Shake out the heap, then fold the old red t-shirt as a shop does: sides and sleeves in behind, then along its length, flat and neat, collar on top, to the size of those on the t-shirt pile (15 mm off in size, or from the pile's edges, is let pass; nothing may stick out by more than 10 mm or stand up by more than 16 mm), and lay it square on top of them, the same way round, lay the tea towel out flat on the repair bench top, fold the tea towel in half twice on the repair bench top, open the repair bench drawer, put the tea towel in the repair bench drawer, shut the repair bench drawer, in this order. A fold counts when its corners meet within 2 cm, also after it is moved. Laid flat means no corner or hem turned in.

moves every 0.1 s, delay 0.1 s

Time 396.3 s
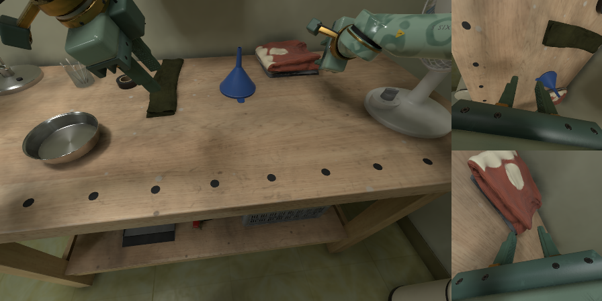C550 R566564399505553585524417550041e600519291 L468546329527589538490463593033e391528289 E500550

R494493494494512514497
R494493495494512513500
R495494496494512513496
R494495497495512513500
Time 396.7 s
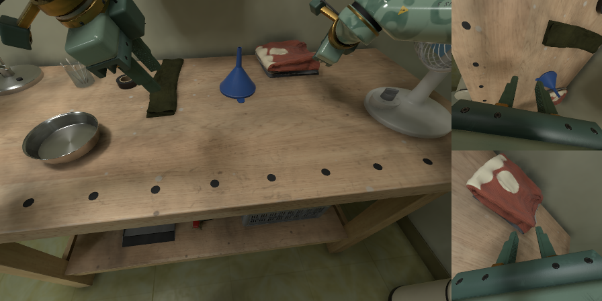C550 R563561396508562578549429550034e597517292 L468546329527589538490463593033e390528289 E500550

R493496497495511513500
R493496497495511514500
R493497498494512513496
R493497499494512513500
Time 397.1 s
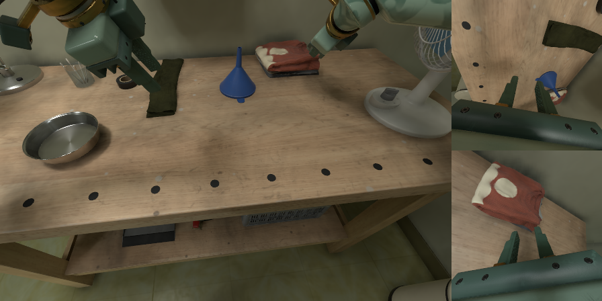C550 R561559395507569572571446545030e594516293 L468546329527589538490463593033e390528289 E500550

R493497499495512513500
R493497500495512513500
R493497501495512513497
R492497501495511514500
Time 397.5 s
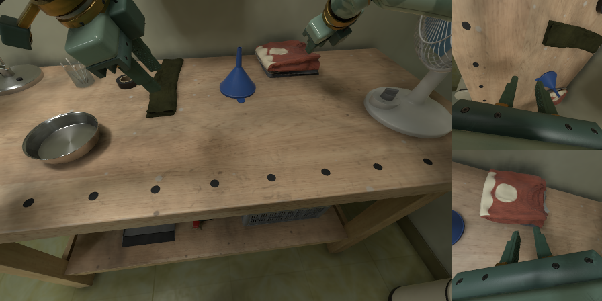C550 R558559395505576565585463536026e589517296 L468546329527589538490463593033e391528289 E500550

R493498502495511514500
R493499503494512513500
R492498503495512512497
R493499503496509510500
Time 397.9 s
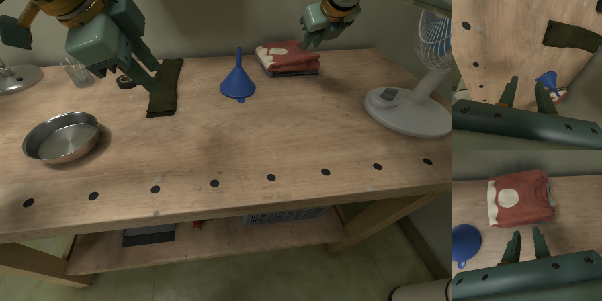C550 R554558396499583556597487521023e583518298 L468546329526589538490463593033e390528289 E500550

R495499502497506508500
hold
R499499500500501501500
hold
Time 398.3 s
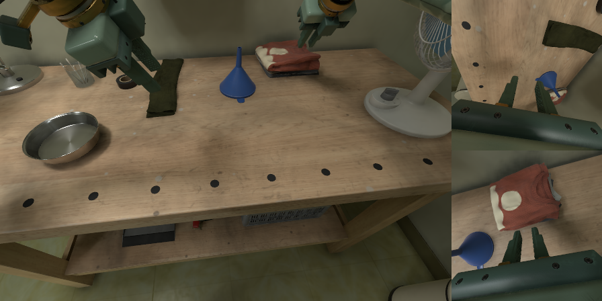C550 R552558397494585552599500511020e579519300 L468546329527589538490463593033e390528289 E500550

hold
hold
R498503498
R495507496501500500503
R492513495502500500500
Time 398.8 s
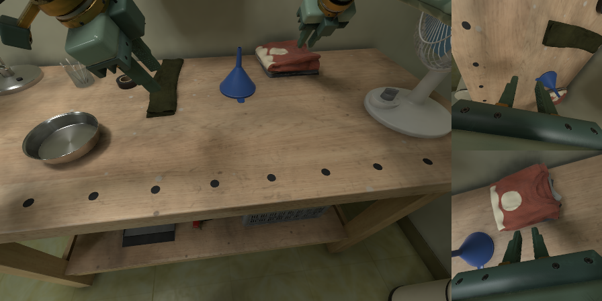C550 R551558397494585553599500511020e579519300 L468546329527589538490463593033e390528289 E500550

R491516495502500500500
R490518495502500501500
R491518496502500501503
R492518498502500500500
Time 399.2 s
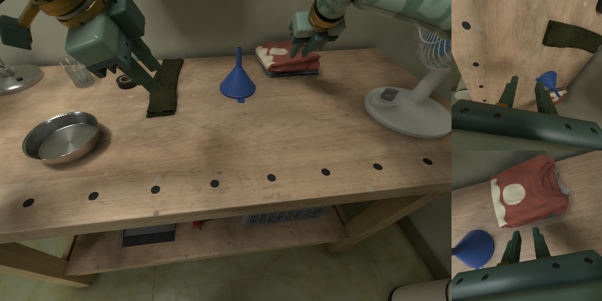C550 R548565395494583555599500510023e583522299 L468546329527589538490463593033e391528289 E500550

R493518499
R494520500501500500500
R495520501
R495518501
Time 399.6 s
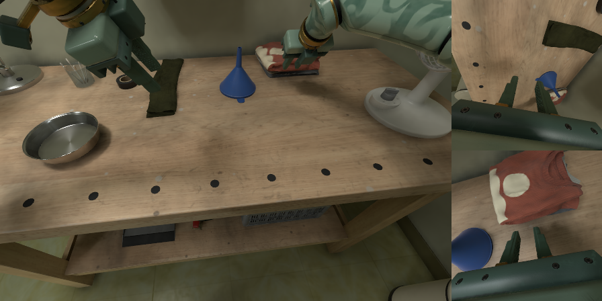C550 R545574395494582557599500510026e583526300 L468546329527589538490463593033e391528289 E500550

R496513502
R497508504
R498503507
R499501508
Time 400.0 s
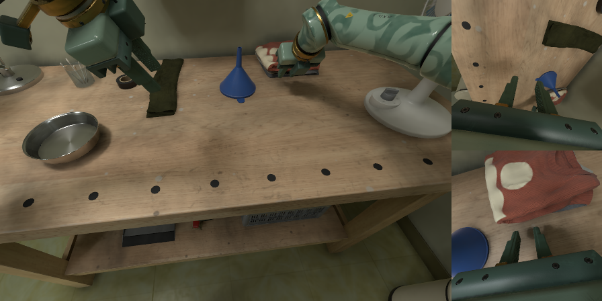C550 R543580396494582557599500510026e581530301 L468546329527589538490463593033e391528289 E500550

R499500509
R499499509
R499498507
R499498506
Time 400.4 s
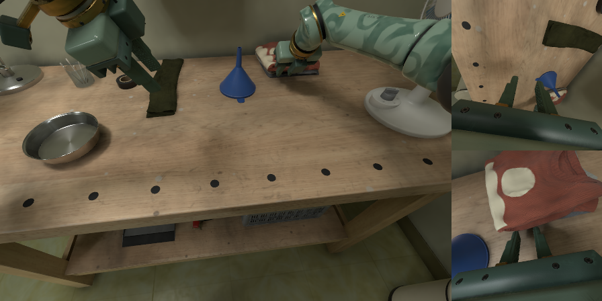C550 R542580401494582557599500510026e575532303 L468546329527589538490463593033e390528289 E500550

R500498506
R499498505
R500498503
hold
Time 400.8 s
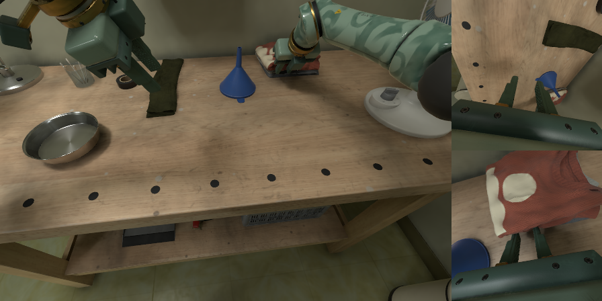C550 R542580403494582557599500510026e571533304 L468546329527589538490463593033e391528289 E500550

R500499500
hold
hold
hold
R500499496
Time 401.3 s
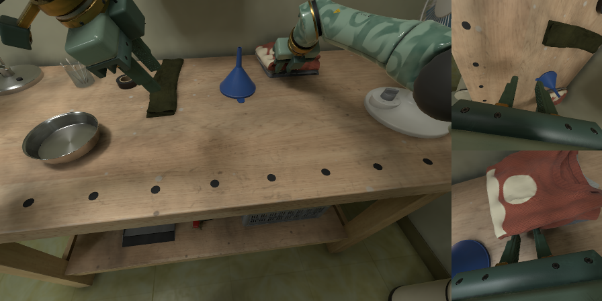C550 R542580404494582557599500510026e570533304 L468546329527589538490463593033e391528289 E500550

R501500492
R501500489
R501500487
R501500487
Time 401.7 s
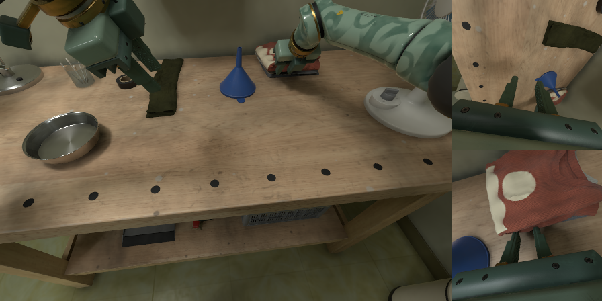C550 R542580401494582557599500510026e575532303 L468546329527589538490463593033e390528289 E500550

R502498489
R503491491
R506484493e509487496
R508477495e508484495
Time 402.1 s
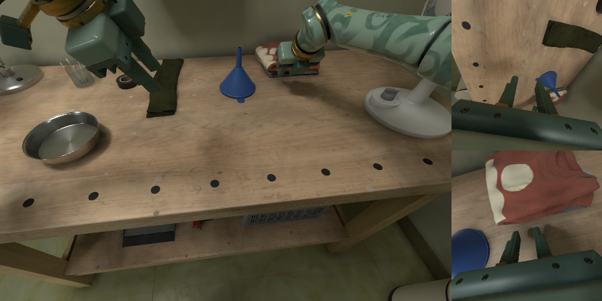C550 R543579396494582557599500510026e581529301 L468546329527589538490463593033e390528289 E500550

R509474497500500500497
R509474499499500500500
R509475500498500500500
R510477502497500500500
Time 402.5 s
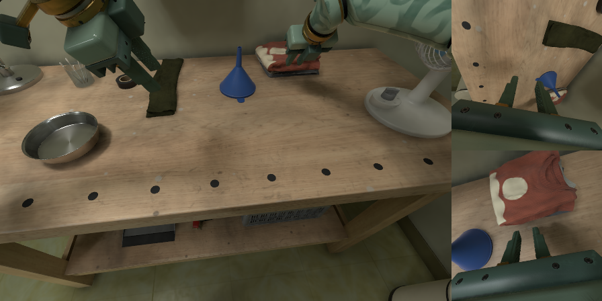C550 R546570395494582557599500510023e584522299 L468546328527589538490463593033e390528289 E500550

R510478504497500500497
R509482504498500500500
R507486503498500500500
R504491502
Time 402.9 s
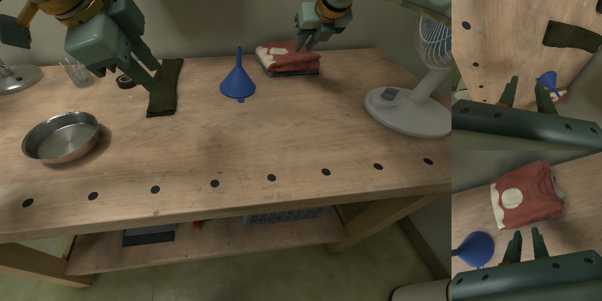C550 R551559396494584554599500511020e581519299 L468546328527589538490463593033e391528289 E500550

hold
hold
R500500499
hold
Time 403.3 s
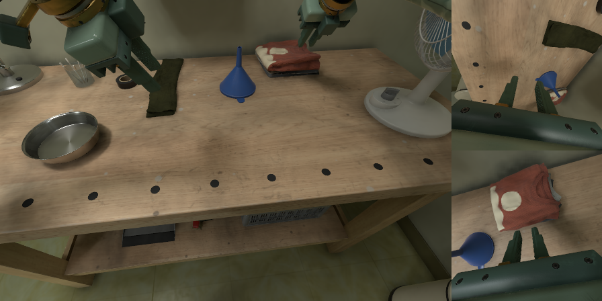C550 R552557397494585552599500511020e579519300 L468546328527589538490463593033e390528289 E500550

hold
R498493486497500501505
R496488473493500502510
R496485467491500502500
R496485467490500502505
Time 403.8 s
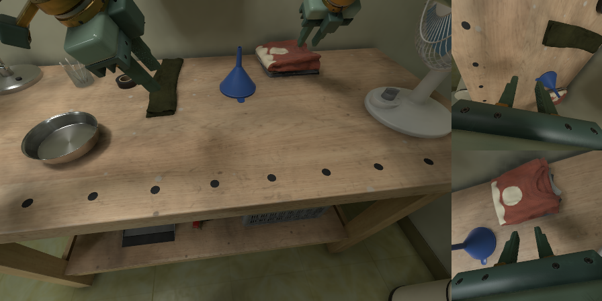C550 R551556393493586550599502511030e582516298 L468546328527589538490463593033e391528288 E500550

R495485468490499502500
R495485468490499502505
R495485467490500503500
R495486469491500503500
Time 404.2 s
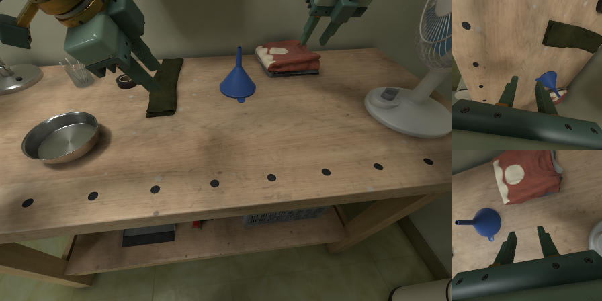C550 R549549378490593536599506511040e587509294 L468546328527589538490463593033e390528289 E500550

R497491481494500501500
R499496493
hold
hold
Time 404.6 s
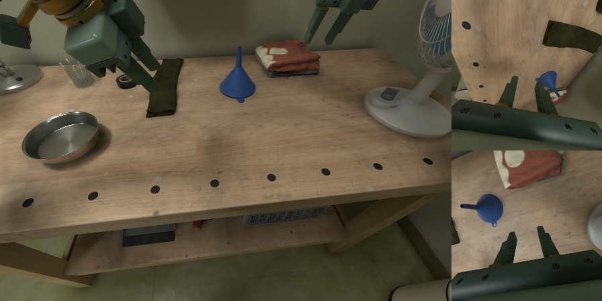C550 R548545370488595528599509510040e589506292 L468546328527589538490463593033e390528289 E500550

B500501501
B501510507
B503525518
B504538528
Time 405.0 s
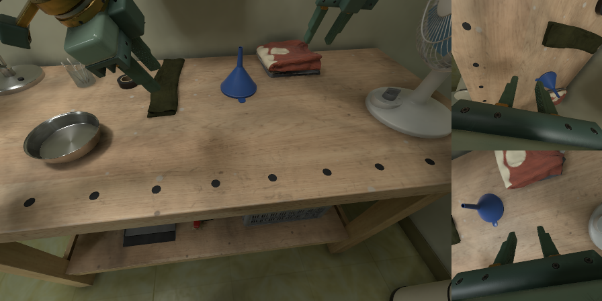C550 R548545370488595528599510510040e587506292 L468545328526589538491463593033e389528289 E500550

B505542531
B504536527
B503522516
hold
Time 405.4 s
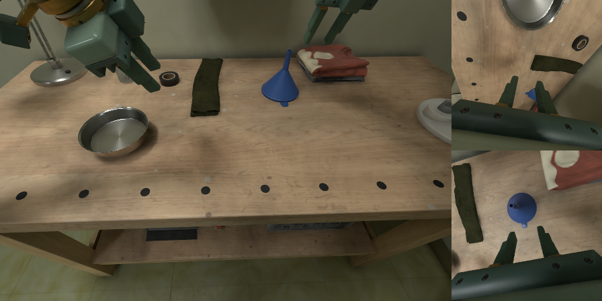C550 R548545370489595528599509510040e590506291 L468546328527589538490463593033e392528288 E500550

hold
R503500499
hold
hold
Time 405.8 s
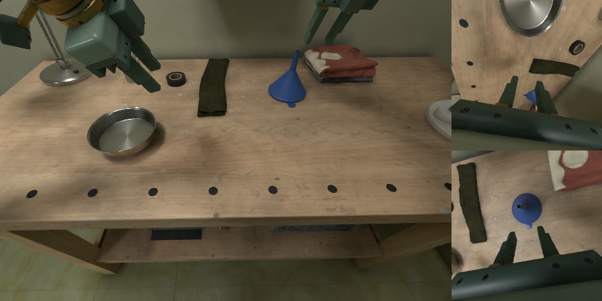C550 R548545370488595528599509510040e588506292 L468545328526589538490463593033e390528289 E500550

hold
hold
hold
hold
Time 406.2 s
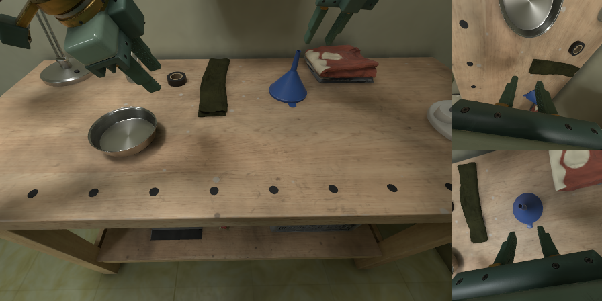C550 R548545370488595528599509510040e589506292 L468545328527589538490463593033e390528289 E500550

L502500500499496500500
L504501502498492500503
L506502503497487499500
L507504504497484499500
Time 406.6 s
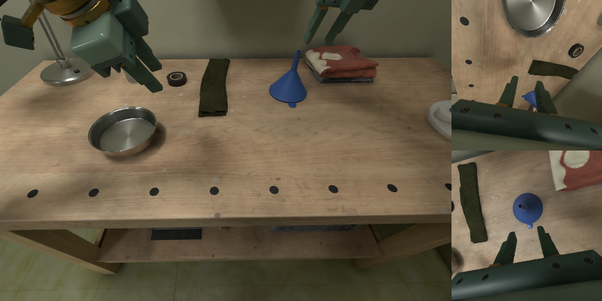C550 R548545370488595528599509510040e589506292 L469546329524589538485465592036e392526289 E500550

L509505506497482499500
L510507506496482499503
L510508507496482499500
L509508507496482499500
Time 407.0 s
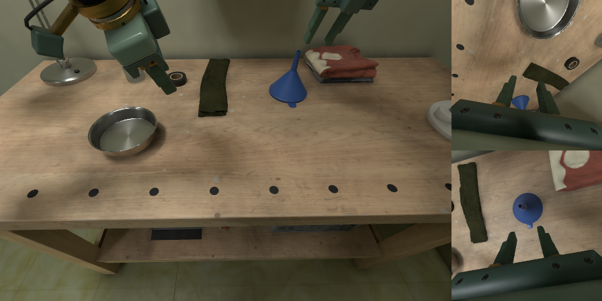C550 R548545370488595528599509510040e589506292 L473549331516591538461470587039e397522292 E500550

L509509507496482499500
L510510508496482499504
L511510508496482499500
L511511508497483499500
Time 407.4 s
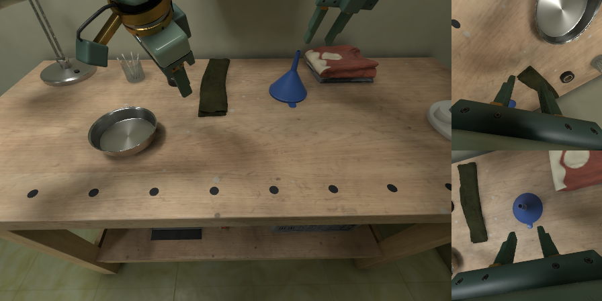C550 R548545370489595528599509510040e589506292 L477553335507593535438476575043e405518295 E500550

L511511509497483499500
L511512509496482499500
L512513509496482499500
L512513510496482499504
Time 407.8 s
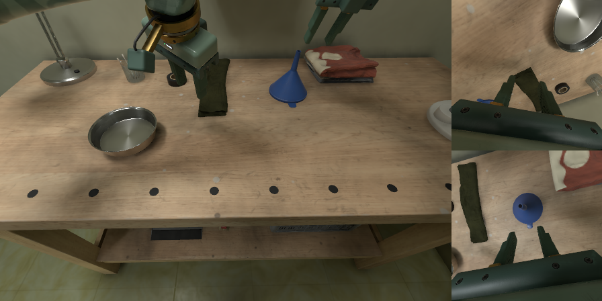C550 R548545370489595528599509510040e589506292 L482558339499595530420481557043e415515298 E500550

L512515511497482499500
L513517512497483499500e524508507
L514519512496483499500
L514520513496482499500
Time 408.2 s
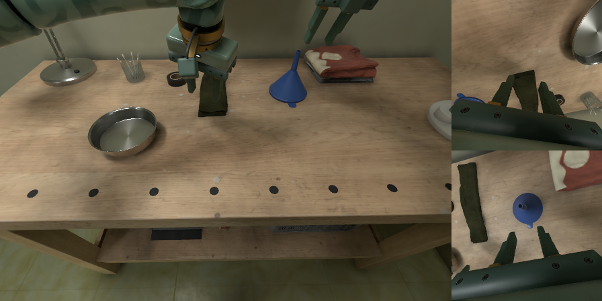C550 R548545370488595528599509510040e589506292 L486564344493597524408484537047e425516301 E500550

L514520514497482499500
L514521514497483499503
L512518512497486499500
L509513508498490499500
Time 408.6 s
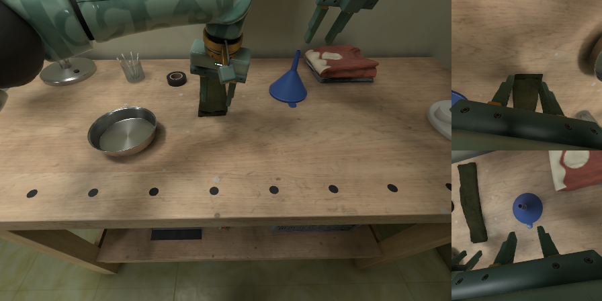C550 R548545369488595528599509510040e589506291 L493574350488598514401487508050e439521303 E500550

L504506504
hold
hold
hold
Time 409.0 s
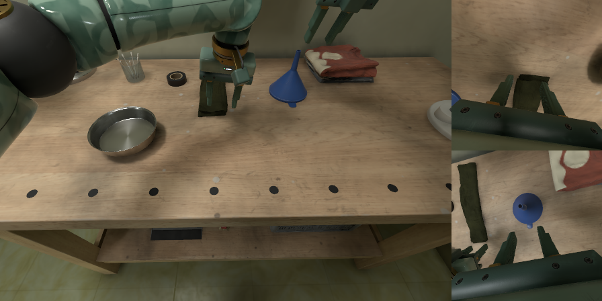C550 R548545369488595528599509510040e589506291 L496578353488599511401488500050e444523303 E500550

L502502505500500500496
L504504509500499500492
L505506510500500501500
L503507510500500501497
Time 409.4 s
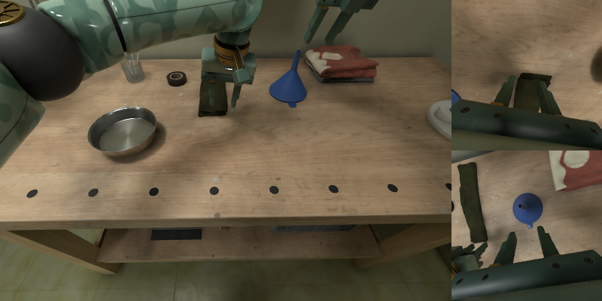C550 R548545369488595528599509510040e589506291 L497579355488599511401488499042e447525303 E500550

L502508509
L501508508500500501496
L500509507
L500510505501500500500
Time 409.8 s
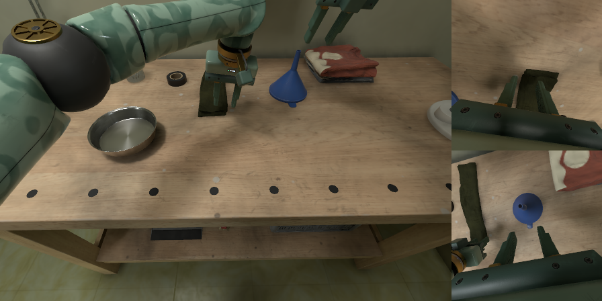C550 R548545369488595528599509510040e589506291 L498582359486599510401486499035e453528303 E500550

L500506503
hold
hold
hold
hold
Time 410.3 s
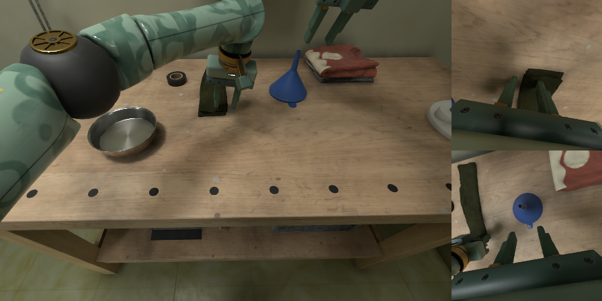C550 R548545369488595528599509510040e589506291 L498585361486598511401486499035e454531303 E500550

hold
L500500500
L500502500
L500503499
L500503499
L500503499
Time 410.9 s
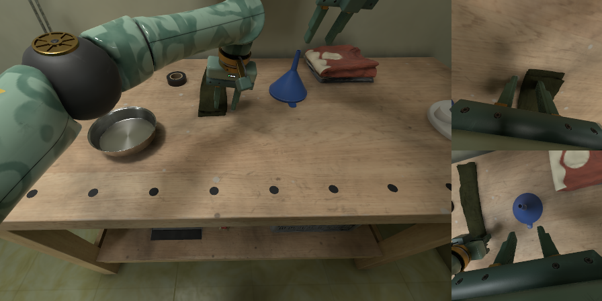C550 R548545369488595528599509510040e589506291 L498586361486598511401486499035e454531303 E500550

L500503499
L499503500
L499503500
L500499499
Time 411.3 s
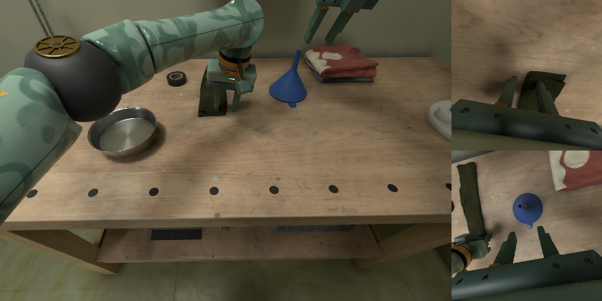C550 R548545369488595528599509510040e589506291 L498588361487598511401487499035e454532303 E500550

hold
hold
hold
hold
hold
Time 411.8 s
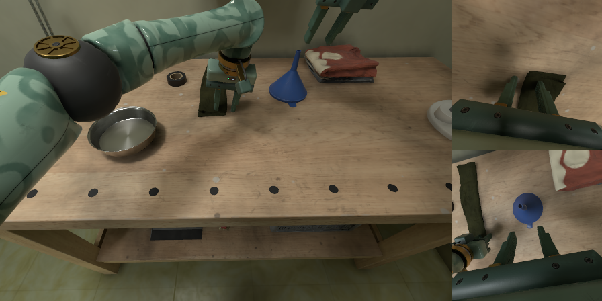C550 R548545369488595528599509510040e589506291 L498588361486598511401486499035e454532303 E500550

L502500500
L504499499
L506499498499500500500
L508499498
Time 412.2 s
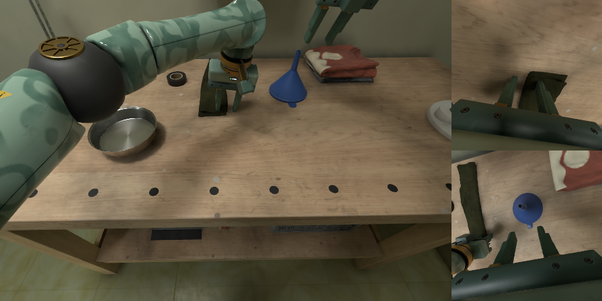C550 R548545369488595528599509510040e589506291 L499588361486598511401486499035e455532303 E500550

L509500498
L509499499
L509499499
L509499498
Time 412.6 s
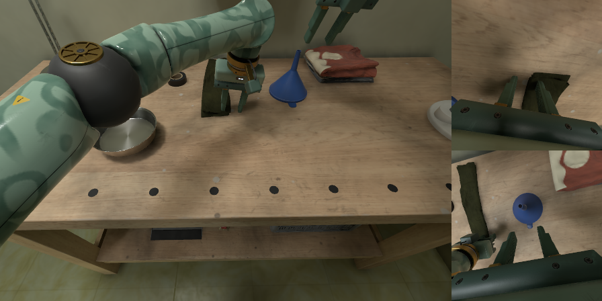C550 R548545369488595528599509510040e589506291 L503587360486599510401486499035e461533301 E500550

L507499498
L505499499
L503500499500501500500
hold
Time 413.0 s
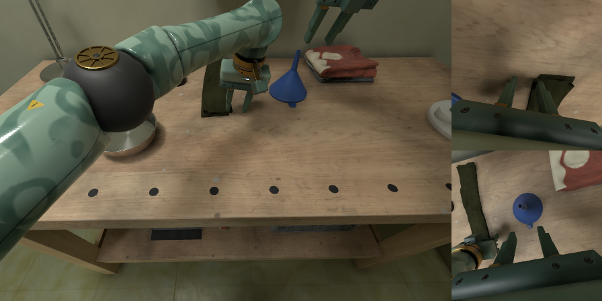C550 R548545369488595528599509510040e589506291 L506587360486599510401486500035e465533300 E500550

hold
hold
L499495500500500500503
L499491500500500500507
L497490499500500501500
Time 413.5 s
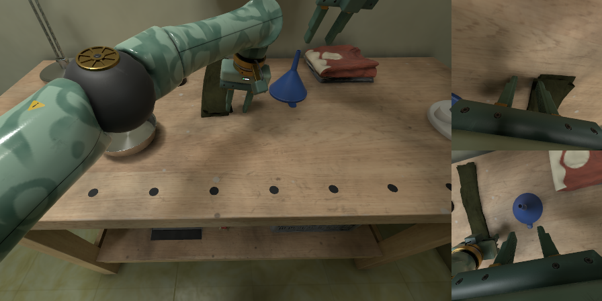C550 R548545369488595528599509510040e589506291 L505587360486599510401486500037e465533300 E500550

L494491499500499501505
L487493499499499502500
L481495499499500502506
L479497500499500502500
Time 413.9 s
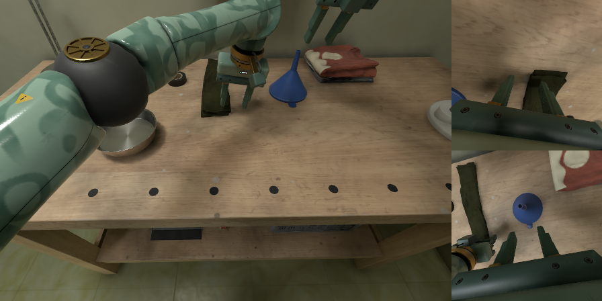C550 R548545369488595528599509510040e589506291 L502583360484598510401484499047e463531300 E500550

L480497500499499502500
L488499499499499502500
L494501499
L498503499
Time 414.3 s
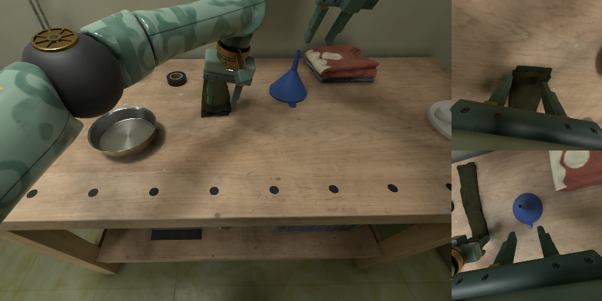C550 R548545369488595528599509510040e589506291 L495583360482598508402482499053e456530302 E500550

L499504499500500500503
hold
hold
hold
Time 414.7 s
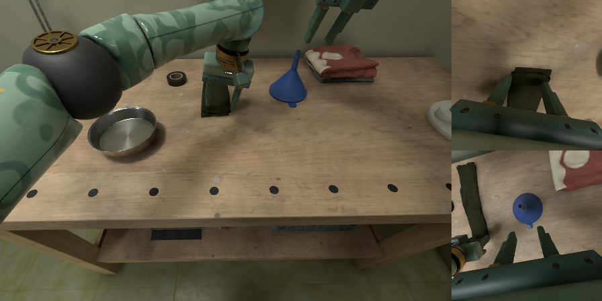C550 R548545369488595528599509510040e589506291 L494584360481598508402481499056e455531303 E500550

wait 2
L500500500
L500501500
L500502499
L500502499
L499503500
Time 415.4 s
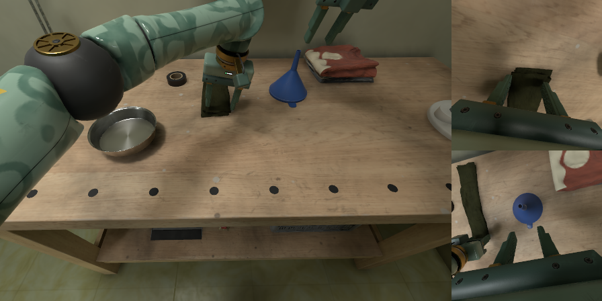C550 R548545369488595528599509510040e589506291 L494585360481598508402481499056e455531303 E500550

L500503500
L500503499
L500503499
L500503499
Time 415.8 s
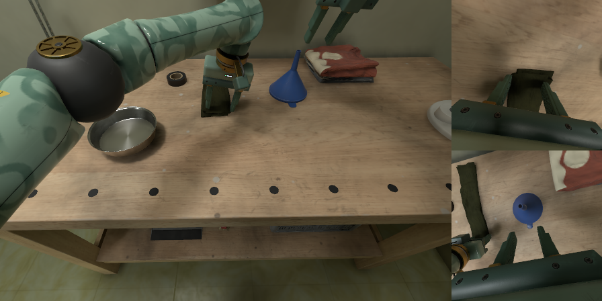C550 R548545369488595528599509510040e589506291 L494586360481598508402481499056e455532303 E500550

L500504499
L500499500
hold
hold
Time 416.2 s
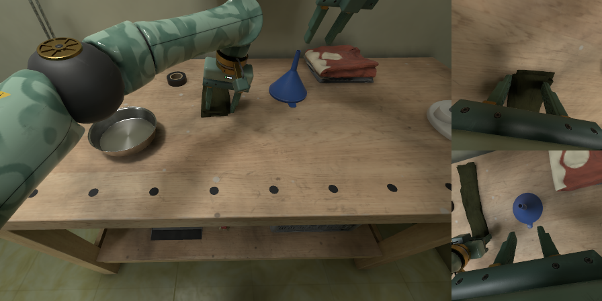C550 R548545370488595528599509510040e589506292 L494587360482598508402482499056e455532303 E500550

hold
hold
hold
L500496499499501501500
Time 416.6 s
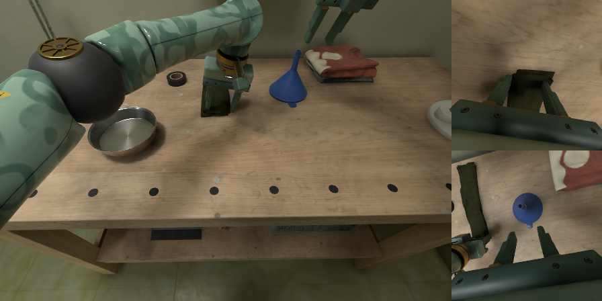C550 R548545369488595528599509510040e589506291 L494587360481598508402481499056e455532303 E500550

L501493498
L501493499
L500496499
L497498499
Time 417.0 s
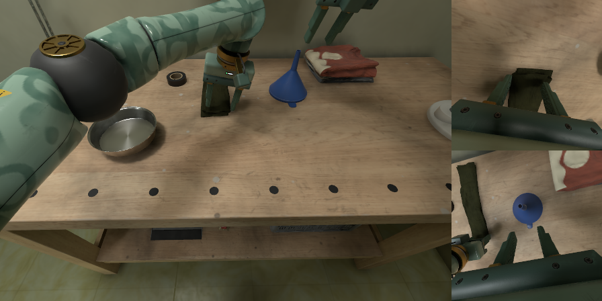C550 R548545369488595528599509510040e589506291 L495585360480598507402480500056e456531302 E500550

L494499498
L495499498
hold
hold
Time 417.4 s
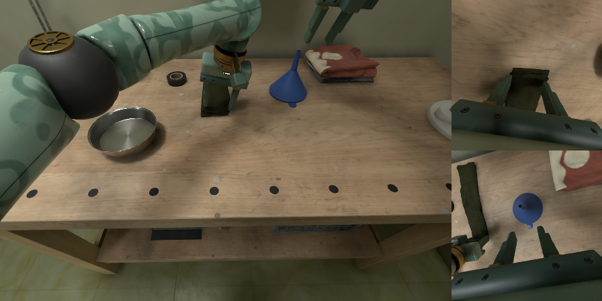C550 R548545369488595528599509510040e589506291 L493584360481598507402480500056e454531303 E500550

L500500500
L500501500
hold
L500502499
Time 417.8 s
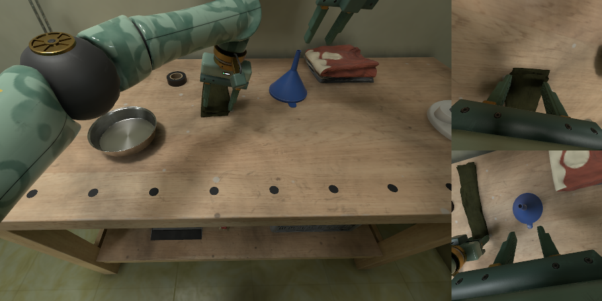C550 R548545369488595528599509510040e589506291 L493585360481598507402480500056e454531303 E500550

L500503499
L500503500500500499500
L500503500
L500503500
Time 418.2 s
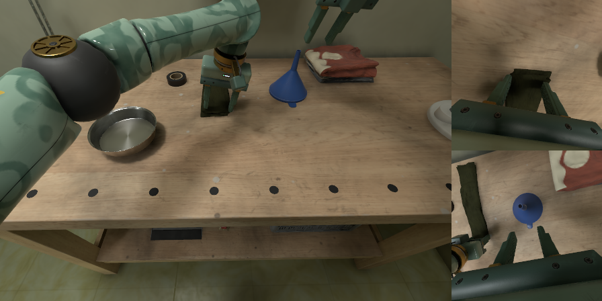C550 R548545369488595528599509510040e589506291 L493586360481598507402481500056e454532303 E500550

L500503499
L500499499
hold
hold
